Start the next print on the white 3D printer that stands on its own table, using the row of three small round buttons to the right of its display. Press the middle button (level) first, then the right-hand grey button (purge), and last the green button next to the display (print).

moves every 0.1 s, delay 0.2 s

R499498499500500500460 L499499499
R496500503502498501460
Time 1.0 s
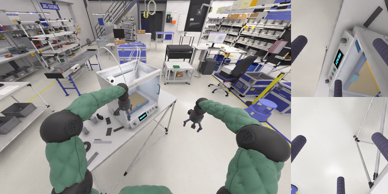C540 R592671358500600500400500500102e583574278 L465651371500600500400500500102e438569289

R491503508504494502460
R485508516507489504500
R479512522509486506460 L499498498
R475514528512483507460
R473515531513482508460
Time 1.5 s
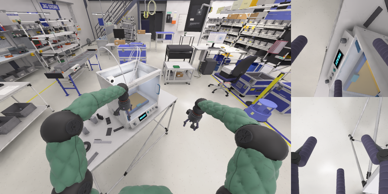C540 R589673363496600506401496490055e583575280 L465651371500600500400500500102e439569289

R472516533514482507461
R471517534515482507500
R469517535516483507500
R468518536517483507500
R468519537517483507500
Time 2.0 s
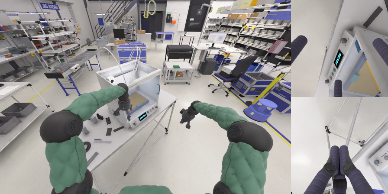C540 R576682379481595523408491462002e583580287 L465651371500600500400500500102e439569289

R467520538517483506500
R466520541518484505500
R464520542519485505500
R463521543520485504500
R462523544520485503500
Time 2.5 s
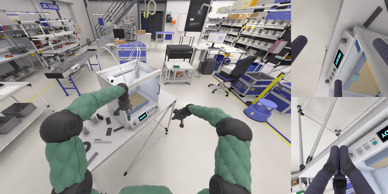C540 R564690394468587537419495441002e582589297 L465651371500600500400500500102e438569289

R461524546521486502500
R459525547521487500500
R459525548521488499500
R458525548521488497500
R460524545520490496500
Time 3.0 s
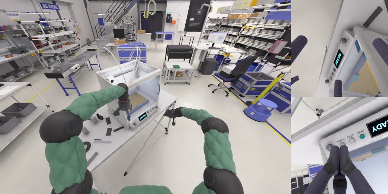C540 R548700413457574552433512427002e577604310 L465651370500600500400500500102e439569289

R463522542519491495500
R470518534515494495500
R477514526512495495500
R484508516
R492503508505499498500
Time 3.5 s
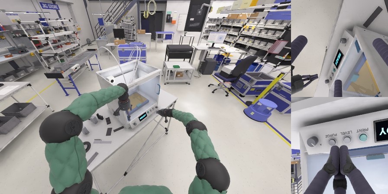C540 R533711431454563563444535424002e568623318 L466651370500600500400500500102e439569288

hold
hold
hold
L500499499
hold
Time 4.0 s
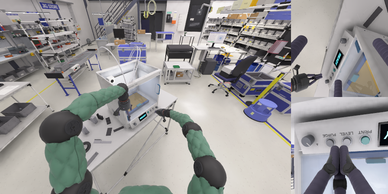C540 R532711432455562564445538425002e566626319 L466651370500600500400500500102e439569289

hold
R500497498
R500497497
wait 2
R499498498
hold
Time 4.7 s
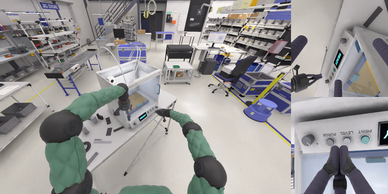C540 R532711432455562564445538425002e566626319 L466651370500600500400500500102e439569289

hold
R494501503
R487503508
R479507514
R475510517
R476511518
R479510517
R484507513
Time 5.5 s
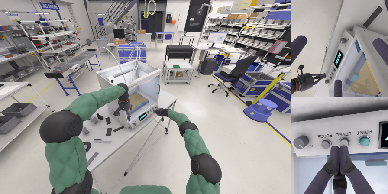C540 R525714437454562564445537425002e561631324 L465651370500600500400500500102e439569289

R488505510
R493504506
R495502504
hold
hold
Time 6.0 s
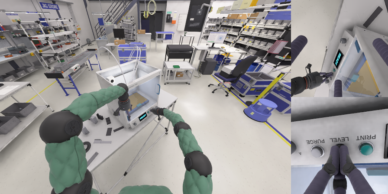C540 R520717442454562564445538425002e557637327 L466651370500600500400500500102e439569288

hold
hold
R499500500
R502497496
R507493491
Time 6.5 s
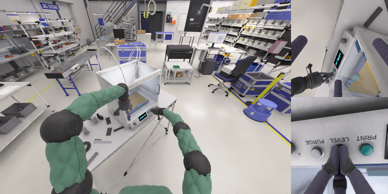C540 R519718443454561564445538425002e557637328 L465651371500600500400500500102e439569289

R514488486
R521485482
R526483483
R526484485
R523487490
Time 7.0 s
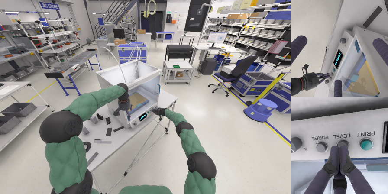C540 R526714438455561565445538426002e561631323 L466651370500600500400500500102e439569288

R518491494
R511494497
hold
hold
hold
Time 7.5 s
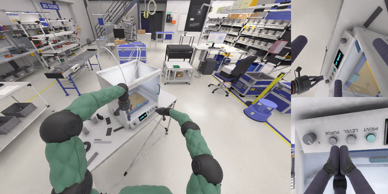C540 R532711436455562564445538425002e565628321 L466651370500600500400500500102e439569289

R500498498500500500500
hold
hold
hold
hold
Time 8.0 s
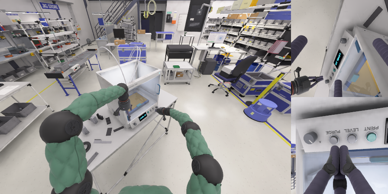C540 R533710436455562564445537425002e565627321 L466651370500600500400500500102e439569289

hold
hold
hold
hold
hold
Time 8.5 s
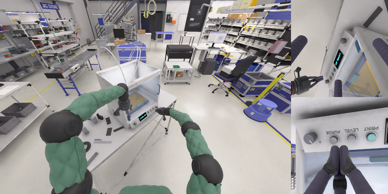C540 R533710436455562564445537425002e565627321 L466651370500600500400500500102e439569289

hold
hold
hold
hold
hold
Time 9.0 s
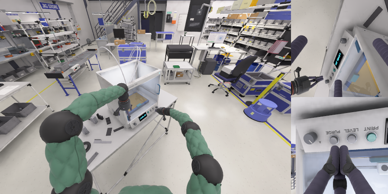C540 R533710436455562564445537425002e565627321 L466651370500600500400500500102e439569289

hold
hold
hold
hold
hold
